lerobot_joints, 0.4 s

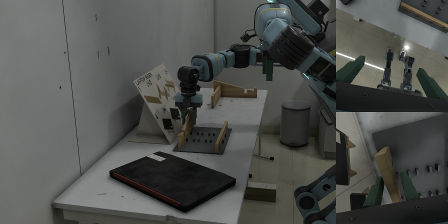R joints 127 11 -103 60 -81 81 -33, 636 -80 59, 0 -1 -100, -99 15 -1, 35. L joints 154 39 -79 123 128 -101 90, 337 141 311, 0 0 -100, 0 -100 0, 110. Torso joints 314. Base. Camera 517 1606 609, 12 -95 -28, -99 -11 -4
{"right_j1.pos": 126.7, "right_j2.pos": 10.9, "right_j3.pos": -103.1, "right_j4.pos": 60.5, "right_j5.pos": -81.1, "right_j6.pos": 81.0, "right_j7.pos": -32.8, "right_grip.pos": 32, "left_j1.pos": 154.4, "left_j2.pos": 39.3, "left_j3.pos": -79.3, "left_j4.pos": 123.2, "left_j5.pos": 127.5, "left_j6.pos": -100.5, "left_j7.pos": 89.9, "left_grip.pos": 100, "t1.pos": 313.7, "forward.pos": 0.0, "left.pos": 0.0, "turn_left.pos": 0.0}

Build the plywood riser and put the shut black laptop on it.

{"right_j1.pos": 126.7, "right_j2.pos": 10.9, "right_j3.pos": -103.1, "right_j4.pos": 60.4, "right_j5.pos": -81.1, "right_j6.pos": 81.1, "right_j7.pos": -33.2, "right_grip.pos": 0, "left_j1.pos": 154.4, "left_j2.pos": 39.3, "left_j3.pos": -79.3, "left_j4.pos": 123.2, "left_j5.pos": 127.5, "left_j6.pos": -100.5, "left_j7.pos": 89.8, "left_grip.pos": 100, "t1.pos": 313.7, "forward.pos": 0.1, "left.pos": 0.0, "turn_left.pos": 0.0}
